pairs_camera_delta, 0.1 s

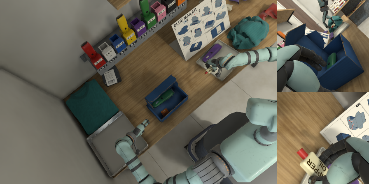R 460 -148 1216, 26 40 88, -60 -65 47, 26, tips 13 20 104, 18 59 105, 3 59 105. L 44 211 1159, 43 -3 90, -46 86 24, 53, tips 13 -6 105, 18 -72 106, 4 -72 105. Base. Camera 1268, -19 -34 -92

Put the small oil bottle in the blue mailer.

R: position x=-51 y=+33 z=-7 rotation rx=+0.0 ry=-0.1 rz=-0.2 grip=-15 thumb thumb_x=+1 thumb_y=+7 thumb_z=-1 index index_x=+0 index_y=-4 index_z=-1 middle middle_x=+0 middle_y=-3 middle_z=-1 | L: position x=+0 y=+1 z=-1 rotation rx=+0.1 ry=+0.0 rz=+0.0 grip=+1 thumb thumb_x=+0 thumb_y=+0 thumb_z=-1 index index_x=+0 index_y=+0 index_z=+0 middle middle_x=+0 middle_y=-1 middle_z=+0 | base forward=+0 left=+0 turn_left=+0.0
